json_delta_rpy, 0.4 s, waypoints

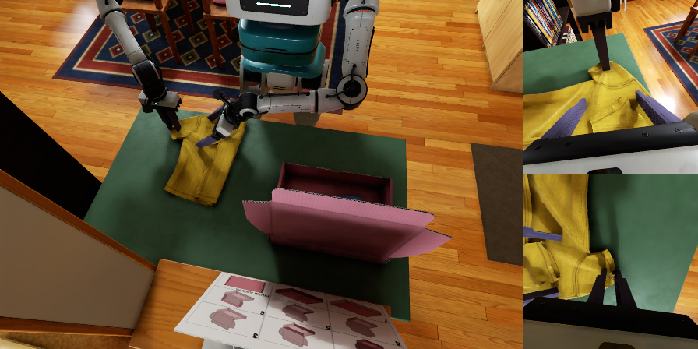R 376 -339 14, 0 4 -100, 0 -100 -4, 19. L 377 -213 19, -3 -71 -71, -100 4 0, 116. Base. Camera 986 180 903, -46 -15 -87, -22 97 -5

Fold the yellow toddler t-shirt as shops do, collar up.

{"right": {"position": {"x": -0.5, "y": 5.4, "z": -3.4}, "rotation": {"roll": 0.0, "pitch": 0.4, "yaw": 0.0}, "grip": 0.06}, "left": {"position": {"x": 0.2, "y": -0.2, "z": -0.8}, "rotation": {"roll": 0.1, "pitch": 0.1, "yaw": 0.0}}}
